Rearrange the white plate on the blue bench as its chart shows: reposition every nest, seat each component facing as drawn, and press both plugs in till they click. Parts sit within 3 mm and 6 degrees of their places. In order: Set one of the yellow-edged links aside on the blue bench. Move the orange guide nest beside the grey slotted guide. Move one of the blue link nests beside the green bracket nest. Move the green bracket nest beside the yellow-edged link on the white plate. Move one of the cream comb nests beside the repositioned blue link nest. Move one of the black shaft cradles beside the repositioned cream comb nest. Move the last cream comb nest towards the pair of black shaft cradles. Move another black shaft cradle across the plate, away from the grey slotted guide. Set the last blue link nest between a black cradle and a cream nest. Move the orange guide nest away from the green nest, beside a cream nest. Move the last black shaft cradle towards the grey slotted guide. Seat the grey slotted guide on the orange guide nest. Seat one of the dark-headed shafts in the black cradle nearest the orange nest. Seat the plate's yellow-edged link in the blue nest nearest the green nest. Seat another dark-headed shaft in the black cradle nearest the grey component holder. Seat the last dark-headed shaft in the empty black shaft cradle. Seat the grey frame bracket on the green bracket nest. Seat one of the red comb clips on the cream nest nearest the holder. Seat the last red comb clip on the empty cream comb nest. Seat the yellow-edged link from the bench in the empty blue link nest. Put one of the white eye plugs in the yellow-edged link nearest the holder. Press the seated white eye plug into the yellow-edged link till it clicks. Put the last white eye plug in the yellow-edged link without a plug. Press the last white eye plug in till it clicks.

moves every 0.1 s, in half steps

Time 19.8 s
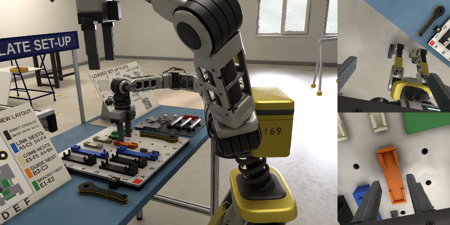C519 R452622538500600500547500588039e508573584 L464526413500600500508500600110e513504372

R501530498
R500534500
R500528500
R500518500
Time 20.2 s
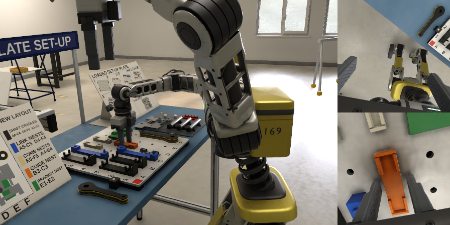C519 R452629538500600500547500588039e508575584 L464526413500600500508500600110e513504372

R500508500502500501478
hold
hold
hold
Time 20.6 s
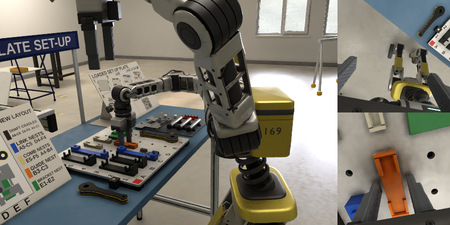C519 R452630538500600500547500588039e508575584 L464526413500600500508500600110e513504372

hold
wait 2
R500498500
R500496500
R500488500
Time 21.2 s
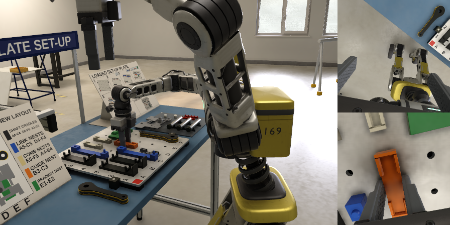C519 R452629538500600500547500589026e508575584 L464526413500600500508500600110e513504372

R500480500500502500500
R502474501500512500500
R504476501500522500500
R510486503500538500500
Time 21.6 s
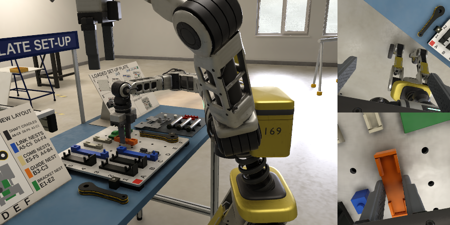C519 R453625538500600501554500584026e508574584 L464526413500600500508500600110e513504372

R513496504500554500500
R514500502498562499500
R514500502498564499500
R513500504500564500500
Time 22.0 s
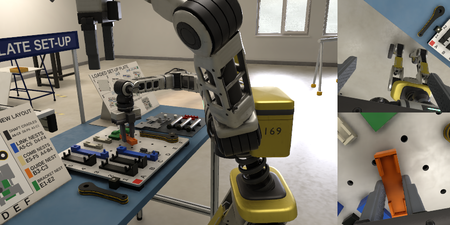C519 R455624539500600500581500559026e510574586 L464526413500600500508500600110e513504372

R515500505500564500500
R515500505500564500500
R515500505500564500500
R513500504500564500500e513494506
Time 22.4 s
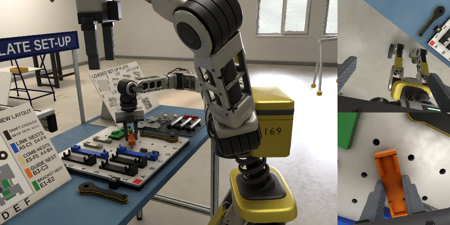C519 R459624540500600500600500510026e513574587 L464526413500600500508500600110e513504372

R513500504500564500500e513492506
R513500504500562500500
R513504504500556500500
R510504503500542500500
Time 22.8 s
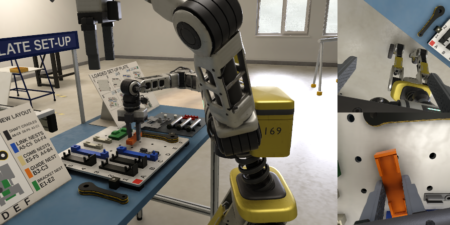C519 R462624541500600500594500465026e516573588 L464526413500600500508500600110e513504372

R506504502500528500500
R502502501500514500500
hold
hold
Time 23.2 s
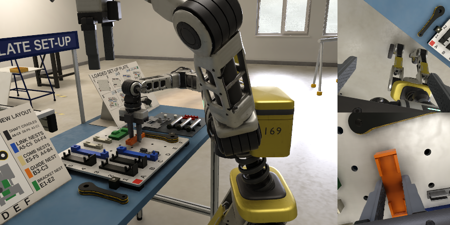C519 R462625541500600500588500453026e517573588 L464526413500600500508500600110e513504372

R500504500
R502510501
R502514501
R500514500
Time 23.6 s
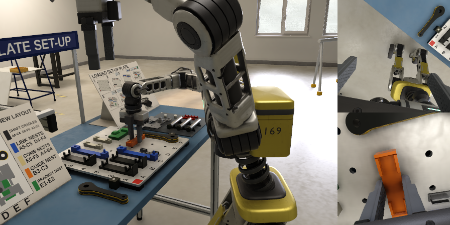C519 R462627541500600500588500453026e517574588 L464526413500600500508500600110e513504372

R500516500
R500516500
R500510500
hold
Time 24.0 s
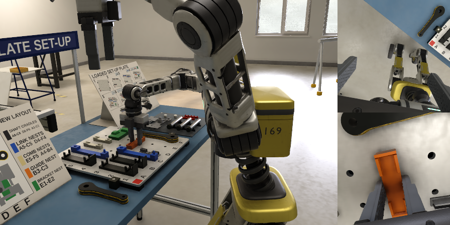C519 R462630541500600500588500453026e517574588 L464526413500600500508500600110e513504372

hold
R500502500500500500510
R500502500500500500509
hold
hold
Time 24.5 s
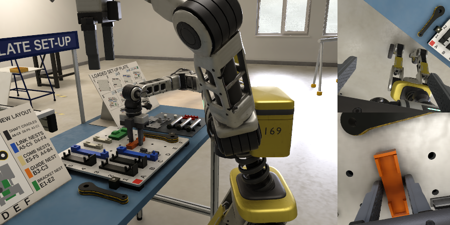C519 R462630541500600500588500453035e517575588 L464526413500600500508500600110e513504372

R500492500
R499478497500498500500
R489460494500488500500
R477444486500474500500
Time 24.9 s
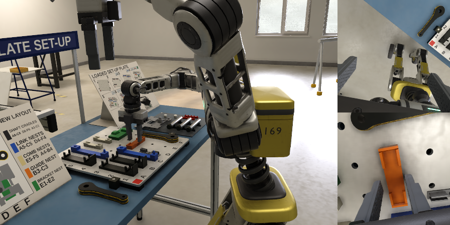C519 R461624540500600500591500459035e516574588 L464526413500600500508500600110e513504372

R463450477500456500500
R449472471500440500500
R440492466500432500500
R438498465500428500500e438494463
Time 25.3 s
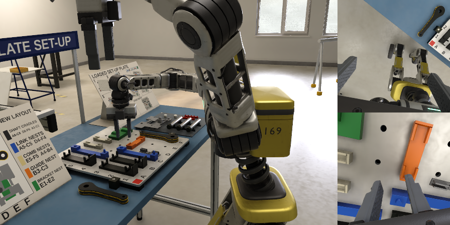C519 R450618534500600500600500502035e505573583 L464526413500600500508500600110e513504372

R440500466500428500500e445496463
R438500465500428500500e446498459
R438500465500428500500
R438500465499428502500
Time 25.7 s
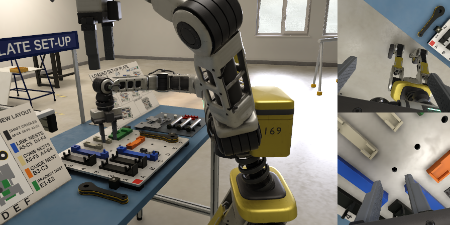C519 R438618527501600500588499547035e493572574 L464526413500600500508500600110e513504372

R440500466499428502500
R443500467500432500500
R452500472502442501500
R466500481499460502500
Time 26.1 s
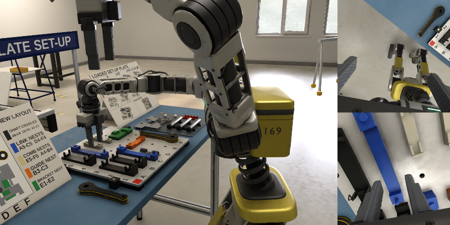C519 R426618520501600500553499585035e483571563 L464526413500600500508500600110e513504372

R480500489499478502500
hold
R498500499500498500500
hold
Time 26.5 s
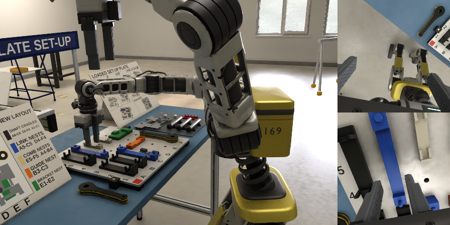C519 R424618519500600500547500588035e482571561 L464526413500600500508500600110e513504372

hold
R500524500
R500546500500498500500
R500552500
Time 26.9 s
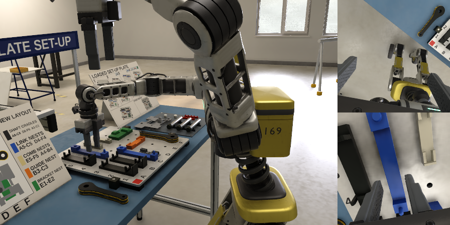C519 R424624519501600500547500589035e482573561 L464526413500600500508500600110e513504372

R500544500
R500528500
R500512500500500500479
R500502500
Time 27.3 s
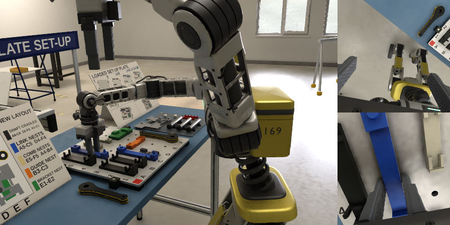C519 R424629519500600500546500589023e482576561 L464526413500600500508500600110e513504372

hold
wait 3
R500496500
R500482500500502500500
R501466503499504502500
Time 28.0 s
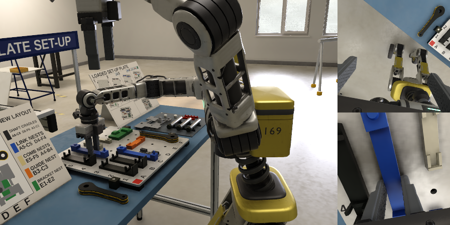C519 R424627519500600500547500588023e482576561 L464526413500600500508500600110e513504372

R509452511501516503500
R518446521500532500500
R527460532500548500500
R534482538500558500500
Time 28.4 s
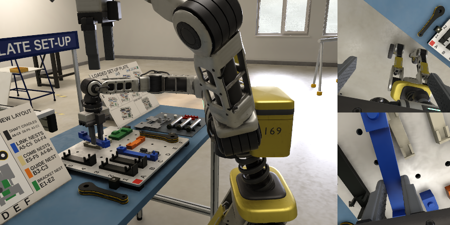C519 R428618524499600500569500572023e485572566 L464526413500600500508500600110e513504372

R537496542500562500500
R537500542501564498500
R536500543501564498500
R534500543500564500500
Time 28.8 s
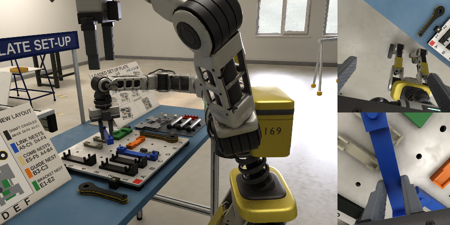C519 R435618532500600501592500538023e493572574 L464526413500600500508500600110e513504372

R537500542499564502500
R537500542498564499500
R537500542498564499500
R535502541500564500500
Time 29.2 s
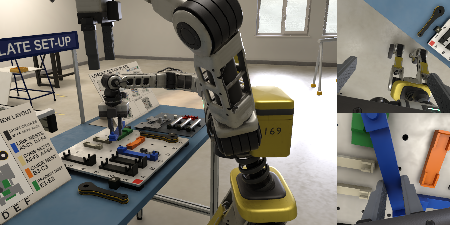C519 R443618541500600500600500492023e503572581 L464526413500600500508500600110e513504372

R533514540500558500500
R529528535501552498500
R520534523501536498500
R511528512500518500500
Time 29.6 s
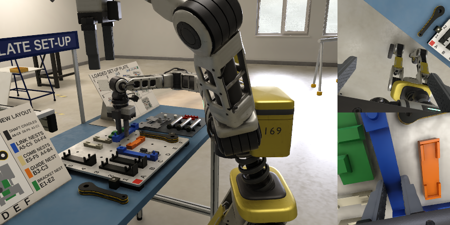C519 R449624548500600500589500455023e510574586 L464526413500600500508500600110e513504372

R504516506500508500500
hold
hold
hold
R500504500
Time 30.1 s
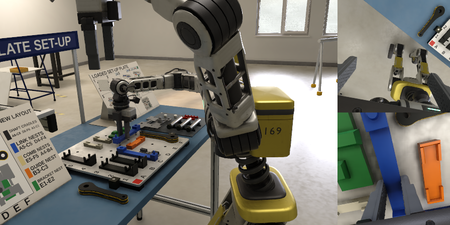C519 R450625549500600500588500453023e511574586 L464526413500600500508500600110e513504372

R502508501
R502512501
R500514500
R500516500
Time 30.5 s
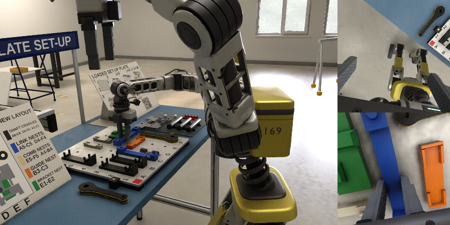C519 R450628549500600500588500453023e512575586 L464526413500600500508500600110e513504372

R500516500
R500512500
hold
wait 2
R500500500
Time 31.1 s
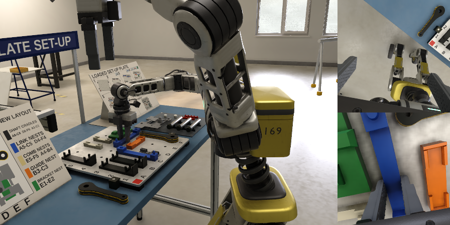C519 R450629549500600500588500453023e512575586 L464526413500600500508500600110e513504372

hold
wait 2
R500500500500500500510
R500500500500500500509
hold
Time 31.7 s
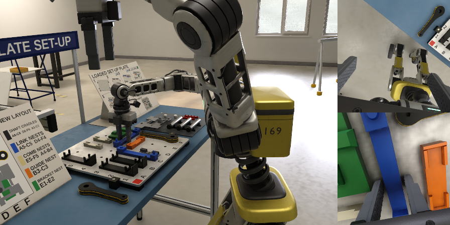C519 R450629549500600500588500453032e512575586 L464526413500600500508500600110e513504372

hold
R500496500
R500484500
R499470504
R496458513
